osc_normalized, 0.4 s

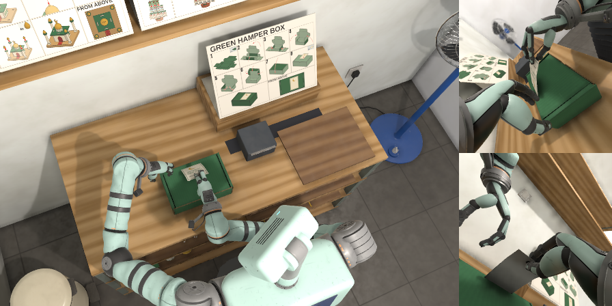R 489 84 156, 85 -2 -53, 52 -13 84, 0, tips 13 34 104, 19 41 105, 4 44 104. L 539 200 133, 0 0 -100, -11 99 0, 43, tips 13 -13 104, 18 -67 105, 3 -69 105. Base. Camera -12 260 1604, 34 -20 -92, -37 -93 6

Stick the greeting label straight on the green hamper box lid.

[-0.118, -0.006, -0.195, 0.000, 0.000, 0.000, 0.99, 0.000, 0.000, 0.000, 0.000, 0.000, 0.000, 0.000, 0.000, 0.000, 0.021, -0.454, -0.110, -0.014, -0.007, -0.014, -0.10, 0.000, 0.021, -0.002, 0.000, -0.009, 0.000, 0.000, 0.007, 0.001, 0.000, 0.000, 0.000]
